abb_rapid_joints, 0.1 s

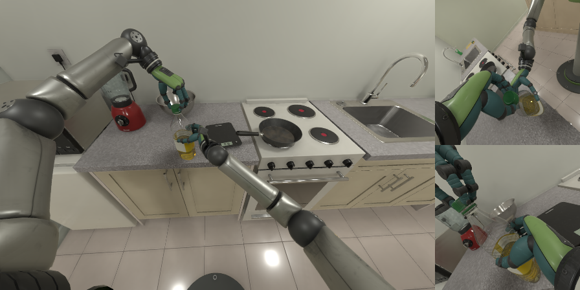R joints 49 -3 -62 79 3 -30 113, 592 278 142, 11 95 -28, 99 -8 10, 66, tips 14 3 124, 21 85 125, 4 84 125, -12 81 121, -27 83 109. L joints 98 48 -79 65 123 -94 -66, 588 289 276, 0 -1 -100, 0 100 -1, 30, tips 15 -22 125, 24 -67 125, 6 -67 125, -10 -43 56, -22 -42 51. Camera 131 19 547, 71 17 -68, 23 -97 0
T_ROB_R: MoveAbsJ [48.5,-2.9,-62.2,78.7,2.9,-29.6,113.4], vmax, fine, tool0;
T_ROB_R: g_MoveTo 66.2;
T_ROB_R: Set_thumb [14.5,3.0,124.4];
T_ROB_R: Set_index [20.7,84.7,125.1];
T_ROB_R: Set_middle [4.1,83.7,125.3];
T_ROB_R: Set_ring [-12.1,81.3,121.3];
T_ROB_R: Set_little [-27.3,83.4,109.2];
T_ROB_L: MoveAbsJ [98.1,47.6,-78.7,65.0,123.1,-93.9,-65.6], vmax, fine, tool0;
T_ROB_L: g_MoveTo 30.0;
T_ROB_L: Set_thumb [14.5,-21.9,124.5];
T_ROB_L: Set_index [24.0,-67.0,125.4];
T_ROB_L: Set_middle [6.2,-66.7,124.8];
T_ROB_L: Set_ring [-10.1,-42.7,55.9];
T_ROB_L: Set_little [-21.8,-41.6,51.2];

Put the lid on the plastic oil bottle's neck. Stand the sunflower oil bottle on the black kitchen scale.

T_ROB_R: MoveAbsJ [48.5,-2.8,-62.2,78.7,3.1,-29.8,113.4], vmax, fine, tool0;
T_ROB_R: g_MoveTo 51.5;
T_ROB_R: Set_thumb [17.3,21.4,123.9];
T_ROB_R: Set_index [20.1,75.1,124.5];
T_ROB_R: Set_middle [4.1,80.2,124.9];
T_ROB_R: Set_ring [-12.6,78.9,121.3];
T_ROB_R: Set_little [-27.3,83.1,109.2];
T_ROB_L: MoveAbsJ [98.0,47.7,-78.8,65.2,123.0,-93.8,-65.6], vmax, fine, tool0;
T_ROB_L: g_MoveTo 31.9;
T_ROB_L: Set_thumb [14.5,-20.3,124.5];
T_ROB_L: Set_index [23.9,-68.5,125.4];
T_ROB_L: Set_middle [6.4,-68.2,124.8];
T_ROB_L: Set_ring [-10.1,-42.4,56.0];
T_ROB_L: Set_little [-21.3,-41.4,51.4];
